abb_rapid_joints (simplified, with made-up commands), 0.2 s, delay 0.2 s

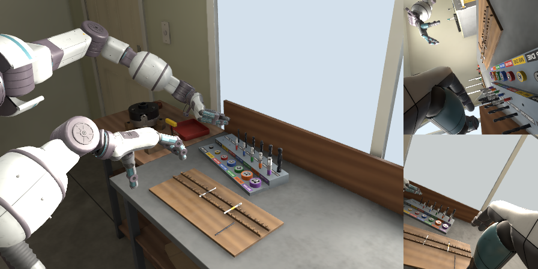R joints 93 34 -74 126 -134 52 -134, 577 162 283, 12 38 -92, 58 72 38, 119, tips 21 -14 152, 30 130 154, 6 130 154. L joints 103 104 -116 86 24 51 -23, 527 766 154, 94 16 -29, -20 98 -10, 3, tips 21 -41 153, 24 -75 155, 9 -54 92. Torso joints 476. Base. Camera 1068 -556 790, -40 81 -44, 91 42 -5
T_ROB_R: MoveAbsJ [92.6,33.7,-73.5,126.0,-133.7,52.4,-134.1], v10, fine, tool0;
T_ROB_R: g_MoveTo 119.0;
T_ROB_R: Set_thumb [21.3,-13.6,151.9];
T_ROB_R: Set_index [29.9,129.6,153.6];
T_ROB_R: Set_middle [5.7,130.1,154.5];
T_ROB_L: MoveAbsJ [103.0,103.9,-115.9,85.7,24.2,50.8,-23.5], v10, fine, tool0;
T_ROB_L: g_MoveTo 2.8;
T_ROB_L: Set_thumb [21.0,-41.1,153.5];
T_ROB_L: Set_index [24.0,-74.6,154.7];
T_ROB_L: Set_middle [8.8,-54.0,92.5];
Set_torso [476.3];
Set_base [0.0,0.0,0.0];

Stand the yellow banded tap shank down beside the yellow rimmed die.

T_ROB_R: Set_thumb [21.2,-13.5,151.9];
T_ROB_R: Set_index [30.0,129.5,153.6];
T_ROB_R: Set_middle [5.7,130.2,154.5];
T_ROB_L: MoveAbsJ [101.2,106.6,-105.9,103.3,21.6,31.3,-20.9], v400, fine, tool0;
T_ROB_L: g_MoveTo 2.6;
T_ROB_L: Set_thumb [21.1,-41.3,153.5];
T_ROB_L: Set_index [24.0,-74.7,154.7];
T_ROB_L: Set_middle [8.8,-54.3,93.0];
Set_base [0.2,-0.2,0.0];
